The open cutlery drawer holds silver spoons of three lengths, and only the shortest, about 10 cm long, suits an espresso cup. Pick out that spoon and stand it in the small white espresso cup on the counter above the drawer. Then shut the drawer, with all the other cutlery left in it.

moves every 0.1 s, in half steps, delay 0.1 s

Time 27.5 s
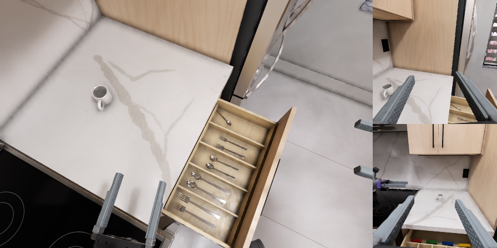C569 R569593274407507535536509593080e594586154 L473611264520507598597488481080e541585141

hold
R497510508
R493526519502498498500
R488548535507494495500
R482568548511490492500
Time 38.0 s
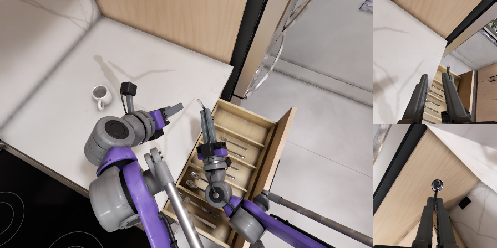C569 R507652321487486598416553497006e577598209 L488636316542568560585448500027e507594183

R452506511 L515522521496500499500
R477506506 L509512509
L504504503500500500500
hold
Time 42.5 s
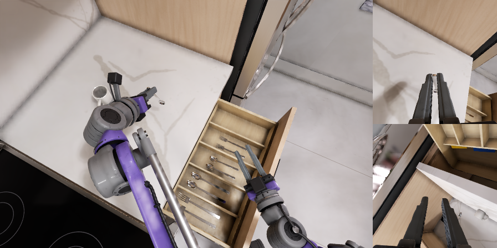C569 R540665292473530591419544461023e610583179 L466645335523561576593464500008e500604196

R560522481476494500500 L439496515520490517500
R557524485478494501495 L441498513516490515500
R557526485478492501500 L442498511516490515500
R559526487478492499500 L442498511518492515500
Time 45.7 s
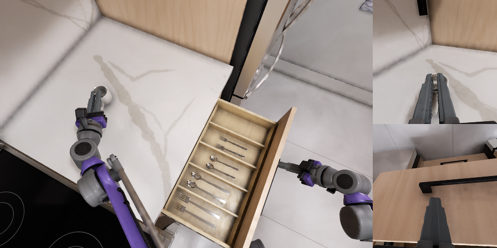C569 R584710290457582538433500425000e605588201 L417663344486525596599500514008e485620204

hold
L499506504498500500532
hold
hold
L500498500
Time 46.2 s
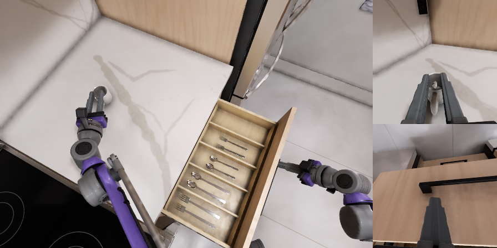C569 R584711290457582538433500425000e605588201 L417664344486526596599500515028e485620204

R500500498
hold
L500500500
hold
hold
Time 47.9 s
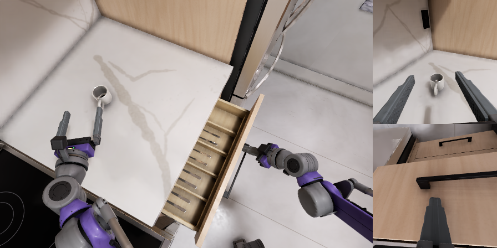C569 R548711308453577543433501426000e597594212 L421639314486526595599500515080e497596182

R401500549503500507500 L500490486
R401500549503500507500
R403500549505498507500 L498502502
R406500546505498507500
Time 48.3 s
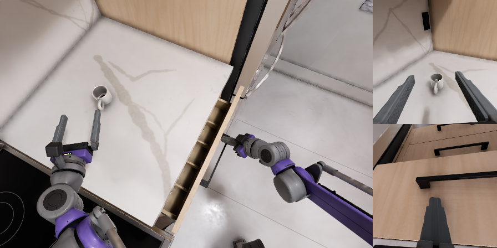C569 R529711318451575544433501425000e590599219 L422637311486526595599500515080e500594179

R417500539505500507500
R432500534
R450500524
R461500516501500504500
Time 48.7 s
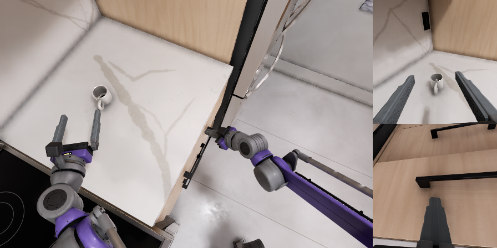C569 R514711325449572546433500425000e584605225 L422637311486526595599500515080e500594179

R470500513
R472500512502498502500
R481500507
hold
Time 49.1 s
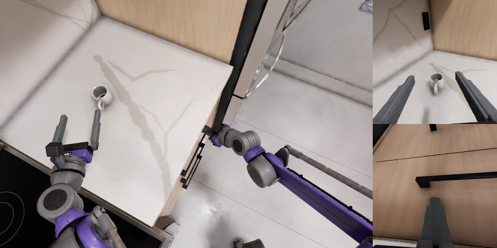C569 R509711328448572547434501425000e581608227 L422637311486526595599500515080e500594179

L498500500
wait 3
L496502501
hold
hold
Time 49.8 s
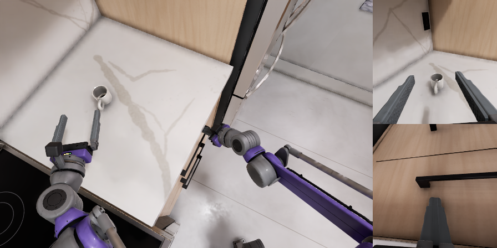C569 R509711328448572547434501425000e581608227 L422637311486526596599500515080e500594179

hold
R505500495
R525498484502500502540
R553492472502500502540
R575486463500500502540
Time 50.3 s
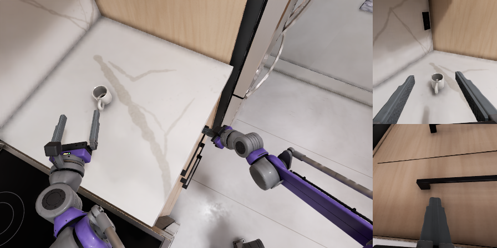C569 R512711325447571547434501425005e582606226 L421637311486526595599499515080e499594179

R579478460500500500540
R573472463500500500540
R557474471500500500539
R540480480
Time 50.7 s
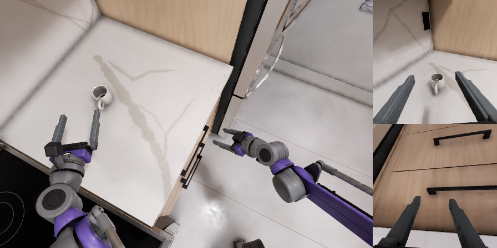C569 R528705317447570547434500425063e590598218 L421637311486526596599500514080e499594179

R520488491
hold
hold
hold
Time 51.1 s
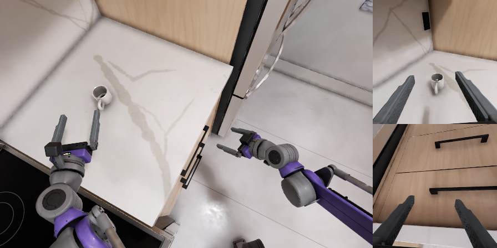C569 R532703315447571547434500425080e593595215 L421637311486526596599500515080e499594179

hold
hold
hold
hold
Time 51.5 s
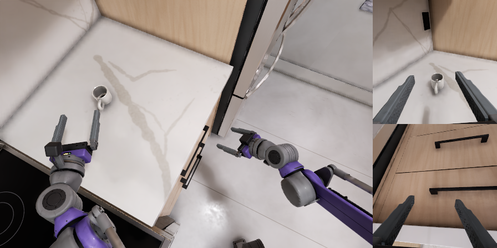C569 R532703316447571547434500425080e593596215 L421637311486526596599500515080e499594179

hold
hold
hold
hold
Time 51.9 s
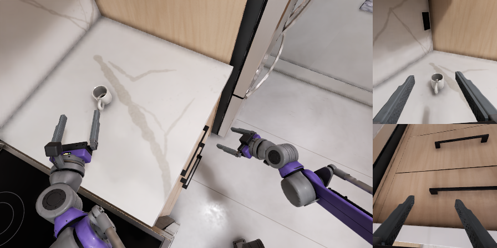C569 R532703316447571547434500425080e593596215 L421637311486526596599500515080e499594179

done
